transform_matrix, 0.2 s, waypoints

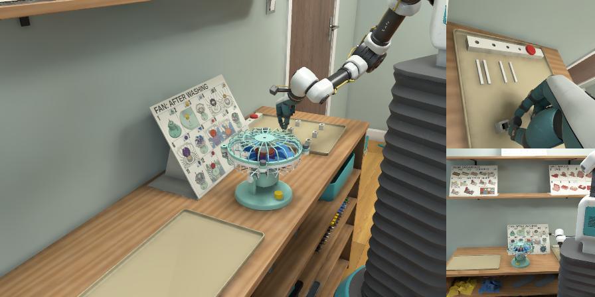R 223 -501 71, 0 0 -100, -24 -97 0, 4, tips 15 33 124, 16 59 125, 6 44 68, -10 40 60, -21 40 54. Base. Camera 1202 588 627, -50 -77 -41, -83 55 -2
matrix: 0.970 -0.245 -0.002 0.223 -0.245 -0.970 -0.004 -0.501 -0.001 0.004 -1.000 0.071; gripper: 0.004; thumb: 0.015 0.033 0.124; index: 0.016 0.059 0.125; middle: 0.006 0.044 0.068; ring: -0.010 0.040 0.060; little: -0.021 0.040 0.054
base: 0.000 0.000 0.000

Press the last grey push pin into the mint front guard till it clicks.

matrix: 0.970 -0.244 -0.003 0.223 -0.244 -0.970 -0.004 -0.501 -0.002 0.004 -1.000 0.071; gripper: 0.000; thumb: 0.017 0.043 0.121; index: 0.017 0.050 0.122; middle: 0.006 0.044 0.066; ring: -0.010 0.041 0.058; little: -0.021 0.040 0.053
